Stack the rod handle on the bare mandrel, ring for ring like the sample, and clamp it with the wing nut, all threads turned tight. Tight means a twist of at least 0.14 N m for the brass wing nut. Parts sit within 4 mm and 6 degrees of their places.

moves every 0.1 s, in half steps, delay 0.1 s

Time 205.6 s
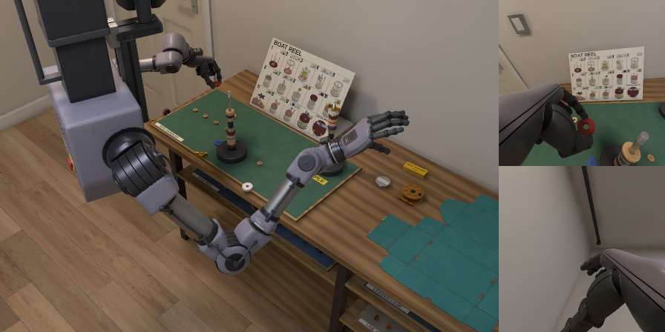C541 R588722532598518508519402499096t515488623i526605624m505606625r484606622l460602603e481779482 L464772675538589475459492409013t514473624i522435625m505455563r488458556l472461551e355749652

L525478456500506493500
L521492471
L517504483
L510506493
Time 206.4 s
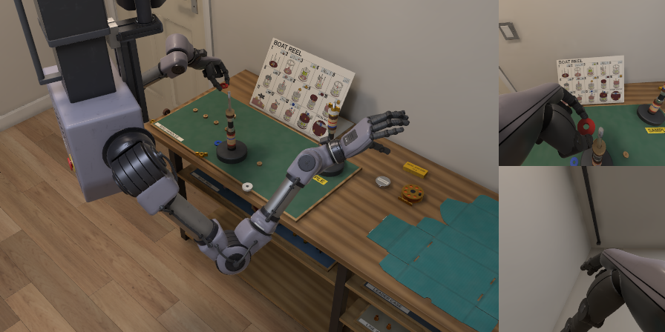C541 R588722532598518508519402499096t515488623i526605624m505606625r484606622l460602603e481779482 L470767664541587473454494411013t514473624i522435625m505455563r488458556l472461551e369767643

L504500495
L510502490
L516504484498500501500
L519504482
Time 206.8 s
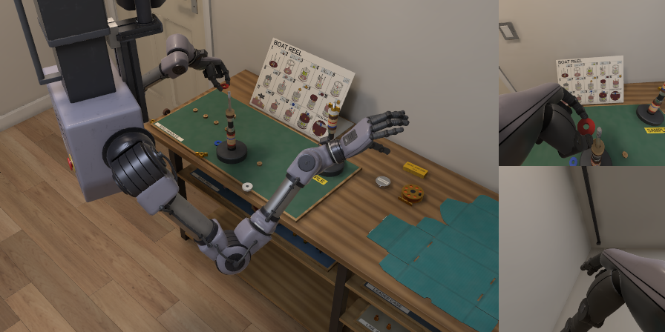C541 R588722532598518508519402499096t515488623i526605624m505606625r484606622l460602603e481779482 L471767663541587473454494411013t514473624i522435625m505455563r488458556l472461551e372770640

L517502483
L514502485
L507504493t504486497i499515495r500499499l500499499
L502506499
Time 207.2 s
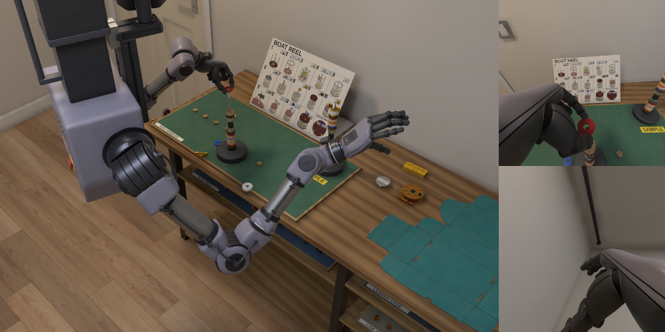C541 R588722532598518508519402499096t515488623i526605624m505606625r484606622l460602603e481779482 L475768659541587472454493411013t514473624i522435625m505455563r488458556l472461551e382778633

L500506500
L500506500
L500508500498500501500
L500510500
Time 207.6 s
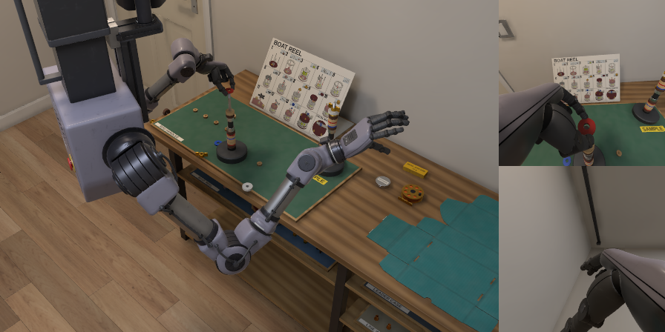C541 R588722532598518508519402499096t515488623i526605624m505606625r484606622l460602603e481779482 L475769659541587472454493411014t516474624i522435625m505455563r488457555l472460551e383779631

L500512500
L500514500
L500520500
L500526500
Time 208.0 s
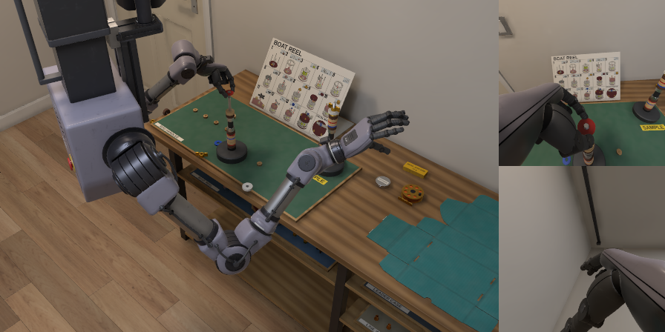C541 R588722532598518508519402499096t515488623i526605624m505606625r484606622l460602603e481779482 L475772659540587472454492411014t516474624i522435625m505455563r488457555l472460551e382780630

L500536500t502485496
L500544500
L500548500
L499544498
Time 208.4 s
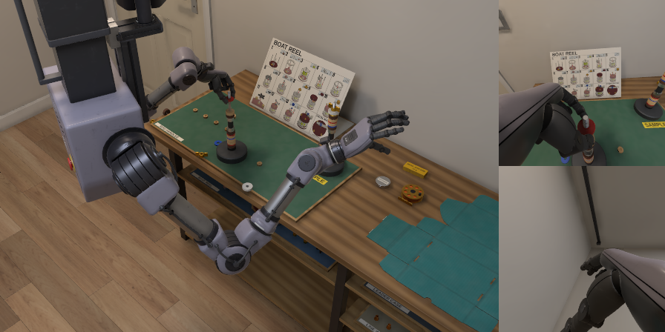C541 R588722532598518508519402499096t515488623i526605624m505606625r484606622l460602603e481779482 L475779659540587472454492411014t516474624i522435625m505455563r488457555l472460551e380782626

L500536500
L500528500
L500518500
L500512500
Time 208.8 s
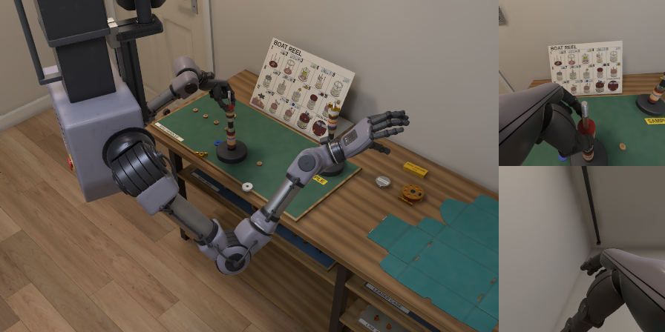C541 R588722532598518508519402499096t515488623i526605624m505606625r484606622l460602603e481779482 L475787659540587472454492411013t515474624i522435625m505455563r488457555l472460551e378784622

L500506500
hold
L500502500
hold
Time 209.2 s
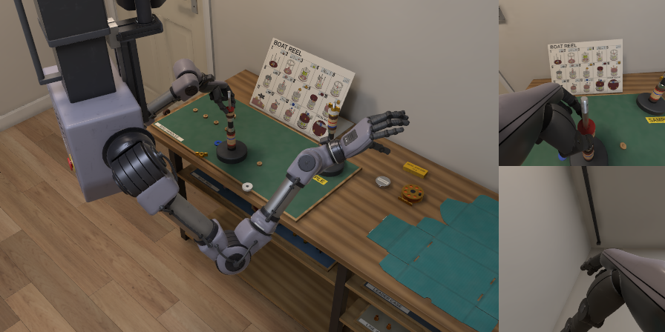C541 R588722532598518508519402499096t515488623i526605624m505606625r484606622l460602603e481779482 L475789659540587472454492411013t515474624i522435625m505455563r488457555l472460551e378785621

hold
hold
Lt501492498i500507498
Lt499500500i500501500
Lt500501500i500499500
